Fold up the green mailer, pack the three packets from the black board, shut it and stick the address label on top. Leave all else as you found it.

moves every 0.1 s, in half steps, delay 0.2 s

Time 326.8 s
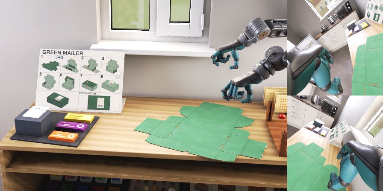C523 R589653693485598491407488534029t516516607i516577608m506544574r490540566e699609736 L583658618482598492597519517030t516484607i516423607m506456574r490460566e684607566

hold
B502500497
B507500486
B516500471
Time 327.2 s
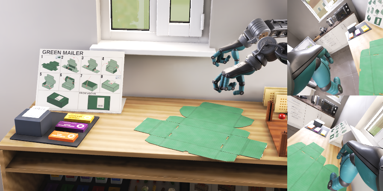C523 R589654693485598492407488534030t516516607i516577608m506544574r490540566e699608736 L579653616483598493597518514030t516484607i516422607m506456574r490460566e681607565

R497498500 B525500456
B532501444
B536503435
B537505431
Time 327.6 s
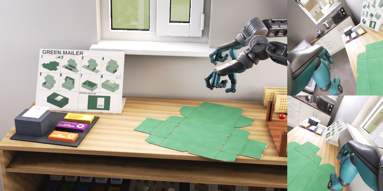C523 R587654701484598493410488541030t516516607i516577608m506544574r490540566e699608735 L570653625482598494598518506030t516484607i516422607m506456574r490460566e668607565

B537507432
L500500500 B534508438
B528508447
B521507458
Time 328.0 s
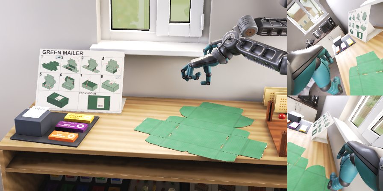C523 R581653717483598496420488559030t516516607i516577608m506544574r490540566e698608727 L549653646481598498597518486030t516484607i516422607m506456574r490460566e633607568

B513505473
B505503489
hold
hold
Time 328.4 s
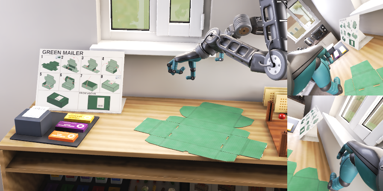C523 R579653727483598499428488569030t516516607i516577608m506544574r490540566e697608721 L538653660481598500595518474030t516484607i516422607m506456574r490460566e611607572

hold
hold
hold
hold
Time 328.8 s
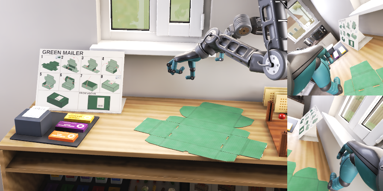C523 R579653727483598499428488569030t516516607i516577608m506544574r490540566e697609721 L538653660481598500595518474030t516484607i516422607m506456574r490460566e611607571

R531540479500504503500 L540540499500494503500
R563582457500510506500 L579582498502490507500
R585600446499512507500 L605600495500490508500e571486510
R575596447497510509500e546466452 L596596498502488510500e557488516
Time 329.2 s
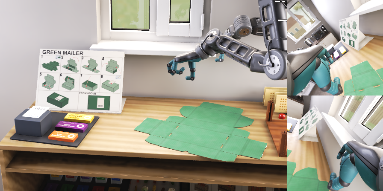C523 R579654726482598499429488569030t516516607i516578608m506544574r490540566e699607719 L538653660480598500595519474030t516484607i516422607m506456574r490460566e614607572

R572596450499510507500e531472455 L592596499502488510500
R571590452499510507500e519480460 L589590499502490507500e526500522
R544556468 L557554499502494504500e505504513
R512518490500502503500
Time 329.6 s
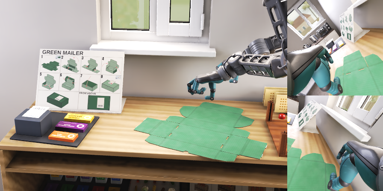C523 R598678714477597500436485576030t516516607i516578608m506544574r490540566e709600708 L562677659473596499595526484030t516484607i516422607m506456574r490460566e627605576

hold
L499500499
hold
hold
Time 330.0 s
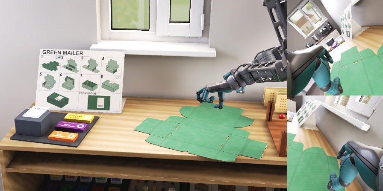C523 R603685710474597500439483577030t516516607i516578608m506544574r490540566e710599705 L569684659471596499595528487030t516484607i516422607m506456574r490460566e628605577

hold
R500500503
hold
hold
hold
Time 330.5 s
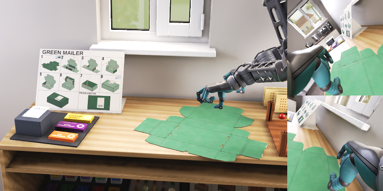C523 R603685710474597500439484577030t516516607i516578608m506544574r490540566e710599705 L569684659472596499595528487030t516484607i516422607m506456574r490460566e628605577

B501500499
B503501493
B505502486
B509504478
B512506471
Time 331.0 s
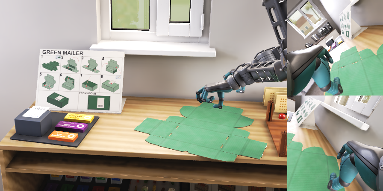C523 R603685711474597501439483578030t516516607i516578608m506544574r490540566e710599705 L568684660472596499595528486030t516484607i516422607m506456574r490460566e626605577

B515507463
B518509456
B521512450
B524514445
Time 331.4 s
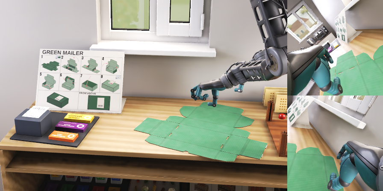C523 R603685715475597503448484584030t516516607i516578608m506544574r490540566e708599699 L562684668472596502593528476030t516484607i516422607m506456574r490460566e614605579

B526517440
B527520434
B529523429
B530527426
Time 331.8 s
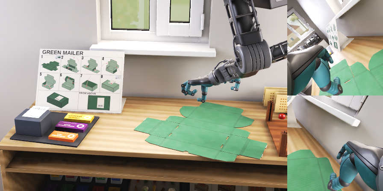C523 R600685720475597507463484591030t516516607i516578608m506544574r490540566e702599687 L552684681472596507587528460030t516484607i516422607m506456574r490460566e589605584

B530530423
B529533420
B528536419
B527538418
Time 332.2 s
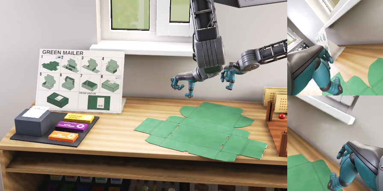C523 R596685724478597513485484597030t516516607i516578608m506544574r490540566e689599670 L541684697474596513576528441030t516484607i516422607m506456574r490460566e556605595

B524540417
B521542417
R500500497 B519542418
B516542420
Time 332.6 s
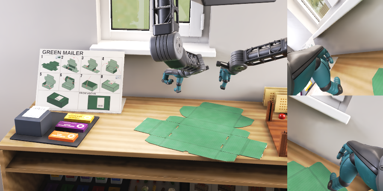C523 R592685725482597518510484598030t516516607i516578608m506544574r490540566e668599650 L531684713478596519559528424030t516484607i516422607m506456574r490460566e521605611

B512541422
B509539425
B506537429
B504534434
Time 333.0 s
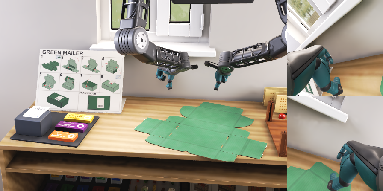C523 R587685722486597522533484593030t516516607i516578608m506544574r490540566e642599632 L525684725483596523539528412030t516484607i516422607m506456574r490460566e490605629

B502531438
B500528443
B499525449
B498521456
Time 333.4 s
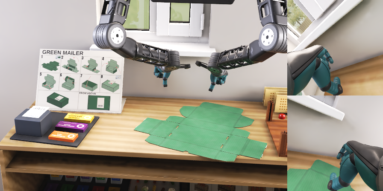C523 R583685718491597524551484584030t516516607i516578608m506544574r490540566e618599617 L523684732489596526521528406030t516484607i516422607m506456574r490460566e469605647

B498517463
B498514470
B498510477
B499507484
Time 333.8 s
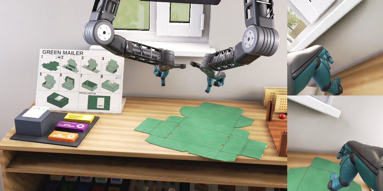C523 R580685713494597525561484577030t516516607i516578608m506544574r490540566e601599609 L523684735492596527508528404030t516484607i516422607m506456574r490460566e457605659

B499504491
hold
hold
hold
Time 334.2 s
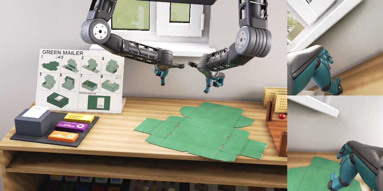C523 R579685712496597525565484574030t516516607i516578608m506544574r490540566e595599606 L523684736493596528504528404030t516484607i516422607m506456574r490460566e453605663

hold
hold
R530504457500484497500 L464506454499520501500
R560508414500470494500 L426514407497540503500
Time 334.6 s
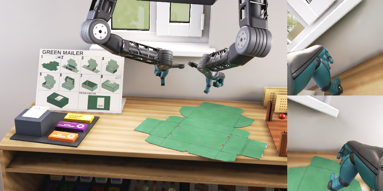C523 R580685712496597525565484575030t516516607i516578608m506544574r490540566e595599606 L523684736493596528504528404030t516484607i516422607m506456574r490460566e453605663

R569510389498464496500 L408520382494548503500
R571510399500464497500 L413518395496548502500
R573510403501464496500e604430478 L414524399496548502500
R567516404500462494500e607436497 L418532400496550502500
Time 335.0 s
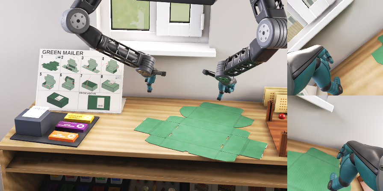C523 R589686696494597524550482585030t516516607i516578608m506544574r490540566e610589598 L510686720498596527481526405030t516484607i516422607m506456574r490460566e434595663

R555524425498456493500e604456521 L442530434494556503500
R540530450498450493500 L465528470494562503500
R526532467500446492500 L478528488494566503500
R518532476500442492500 L481532488493568504500
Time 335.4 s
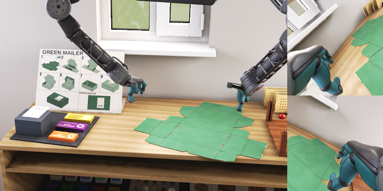C523 R604691675491597521516481597030t516516607i516578608m506544574r490540566e633576597 L494692700508597522441522422030t516484607i516422607m506456574r490460566e417583673

R515534481498440493500 L483534492493568504500
R517538483498440493500 L484536496494568503500
R515540484498442493500 L486536495494568503500
R512538484498442490500 L486536495494566503500
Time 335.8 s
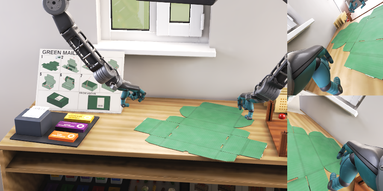C523 R608698669489598516472481594030t516516607i516578608m506544574r490540566e650575611 L490699697514598512410517460030t516484607i516422607m506456574r490460566e412581690

R511534486498446493500 L489534497494560503500
R510532487497452494500 L490532499494556503500
R507524490498462496500 L491524497494544503500
R501512496500480497500
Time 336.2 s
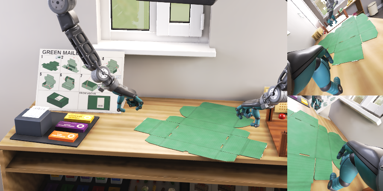C523 R611706666489599511435485575030t516516607i516578608m506544574r490540566e658578625 L486707694515599501401514506030t516484607i516422607m506456574r490460566e414584711

L503502500497506500500
L504500498
hold
hold
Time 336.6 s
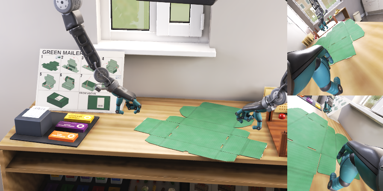C523 R612709664490599509426486565030t516516607i516578608m506544574r490540566e660580631 L485709694513599497403514520030t516484607i516422607m506456574r490460566e419586722

hold
R497500500 L503500500
R496500499 L503500500
hold
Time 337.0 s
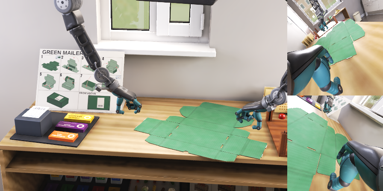C523 R612709665490599509426486566030t516516607i516578608m506544574r490540566e660580631 L485709694514599497403514520030t516484607i516422607m506456574r490460566e419586722

hold
hold
R496528499e489524520
R493554499e478544534
R493548502e479540527
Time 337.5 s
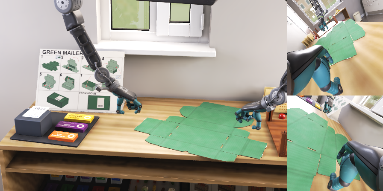C523 R611709664490599509426486566030t516516607i516578608m506544574r490540566e660580630 L486709694514599497403514520030t516484607i516422607m506456574r490460566e419586722

R499528499e488522516
R503512497
hold
Rt500499500 L500500500
